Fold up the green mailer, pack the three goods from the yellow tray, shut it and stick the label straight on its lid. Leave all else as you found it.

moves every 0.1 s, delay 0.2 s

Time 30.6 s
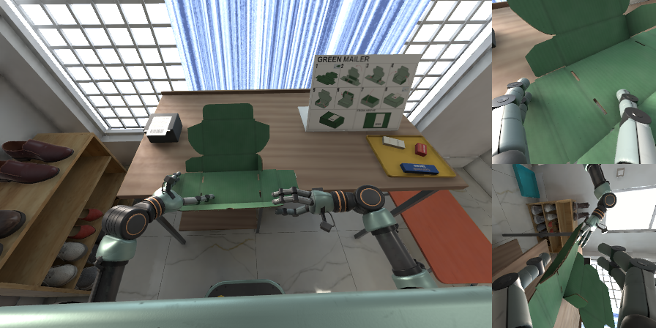C552 R521624313402521504480402502072t500455645i512544647m488544647e595619234 L451634336540556573586505448126t500575646i512426647m488426647e417625218 E498552

R499497504
R499493509500499499500
R497488516499498498500
R494484521499497498500 Lt500496501
R489484522498497498500
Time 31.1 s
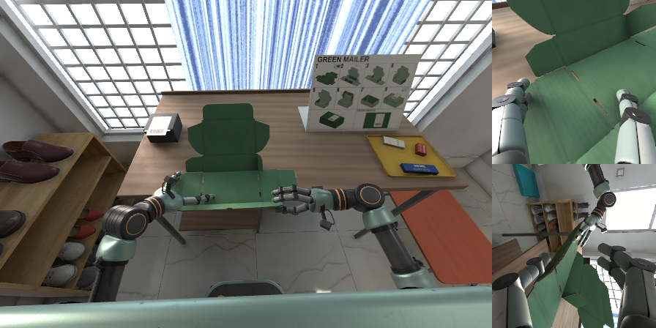C552 R521623315402521503479402502072t500455645i512544647m488544647e594620236 L451634336540556573586505448126t500575646i512426647m488426647e417625219 E498552

R483485522498496497500t500501501
R476489518499495496500
R471494513499495496500 Lm500511504
R470500505498496497500
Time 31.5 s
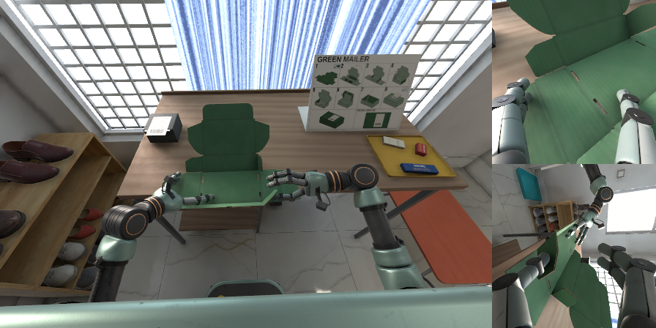C552 R517616324403524498476403504073t500454645i512544647m488544647e585625250 L451634336540556573586505449126t500576645i512426647m488426647e417625218 E498552

R469504499498496497500 Lt500495502
R472508493499496497500
R476511489499496497500t500501500
R484510489499497497500
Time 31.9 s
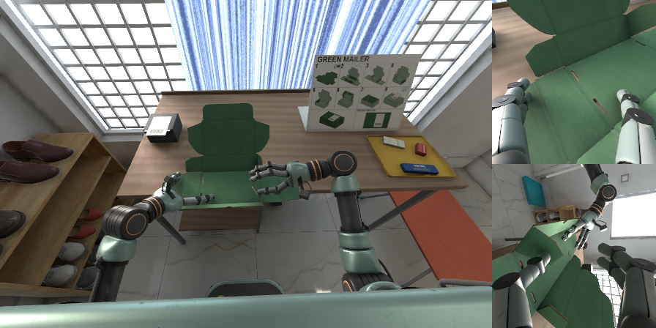C552 R505616326405529490471405504072t500455646i512544647m488544647e565628259 L451634336540556573586506449126t500576645i512426647m488426647e417625218 E498552

R491507492
R499501499500500500500
R507495505501501501500
R517490510501503502500t500500499 Lm500510503
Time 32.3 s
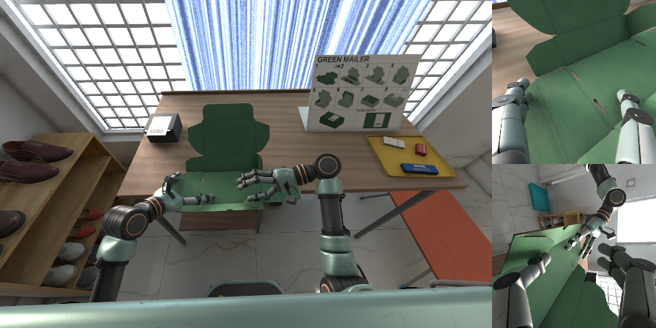C552 R497620322406532486467406504071t500456646i512544647m488544647e554629257 L451634336540556573586506449126t500576645i512426647m488427647e417626218 E498552

R524488512501504503500t500499499 Lt500494502
R529490508501505504500
R531494503501505504500t500499500
R525498499501504503500 Lt500494503
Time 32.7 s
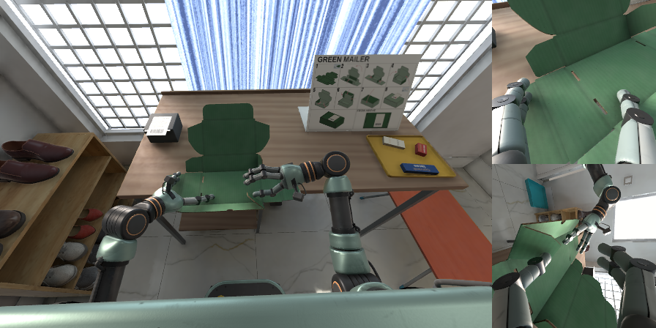C552 R504616326405530490470405504071t500456645i512544647m488544647e564629258 L451634336540556573586506449126t500576645i512426647m488426647e417625218 E498552

R516499498501502502500 Lt500494503
R506500498501501501500 Lt500493503
hold
Lt500494502
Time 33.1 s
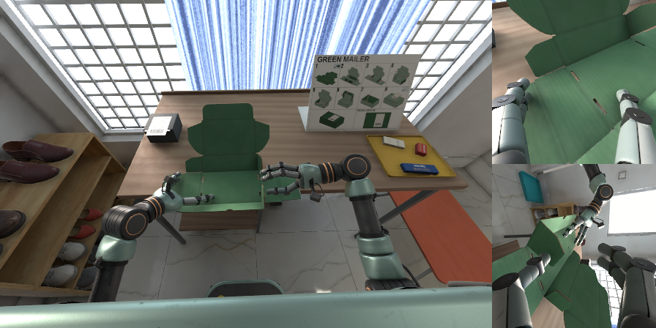C552 R514615326404526496474404504072t500455645i512544647m488544647e580626255 L451634336540556573585505448126t500575646i512426647m488426647e416625218 E498552

hold
hold
R500500501
R500500502 L499510500
